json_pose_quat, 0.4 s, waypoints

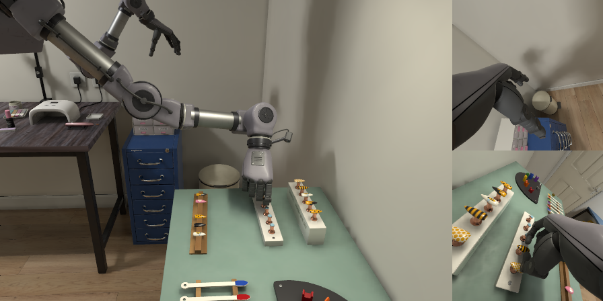R 501 -539 838, 1 3 -100, -55 -84 -3, 7, tips 15 30 109, 22 62 110, 5 44 74, -11 40 65, -27 38 59. L 523 215 1116, 0 0 -100, -100 0 0, 96, tips 15 12 123, 26 -105 124, 5 -106 125, -16 -106 122, -40 -102 103. Base. Camera 36 -1140 1331, 46 78 -42, 87 -50 2
{"right": {"position": [0.501, -0.539, 0.838], "rotation": [0.015, -0.958, 0.285, 0.000], "gripper": 0.007, "thumb": [0.015, 0.030, 0.109], "index": [0.022, 0.062, 0.110], "middle": [0.005, 0.044, 0.074], "ring": [-0.011, 0.040, 0.065], "little": [-0.027, 0.038, 0.059]}, "left": {"position": [0.523, 0.215, 1.116], "rotation": [0.000, 0.707, -0.707, 0.000], "gripper": 0.096, "thumb": [0.015, 0.012, 0.123], "index": [0.026, -0.105, 0.124], "middle": [0.005, -0.106, 0.125], "ring": [-0.016, -0.106, 0.122], "little": [-0.040, -0.102, 0.103]}, "base": [0.000, 0.000, 0.000]}

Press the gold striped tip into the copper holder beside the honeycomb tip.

{"right": {"position": [0.510, -0.527, 0.850], "rotation": [0.093, -0.954, 0.284, -0.015], "little": [-0.027, 0.038, 0.060]}, "left": {"position": [0.523, 0.215, 1.115]}}
